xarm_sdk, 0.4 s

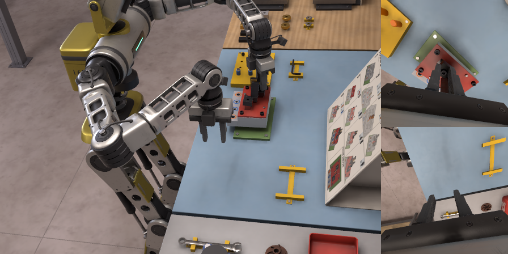R 395 -280 1079, 0 0 -100, 100 1 0, 40. L 482 73 999, 0 0 -100, 50 -87 0, 17. Base. Camera 670 -1291 2017, -24 72 -65, 97 22 -12
right.set_servo_cartesian([394.6, -280.3, 1078.7, 179.9, -0.1, 90.3])
right.set_gripper_position(311)
left.set_servo_cartesian([481.8, 73.4, 999.2, -179.7, -0.1, 29.7])
left.set_gripper_position(133)
base.move(0.0, 0.0, 0.0)

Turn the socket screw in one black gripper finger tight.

right.set_servo_cartesian([394.7, -280.2, 1078.7, 180.0, -0.1, 90.3])
left.set_servo_cartesian([477.6, 76.0, 999.2, -179.8, -0.4, 85.3])
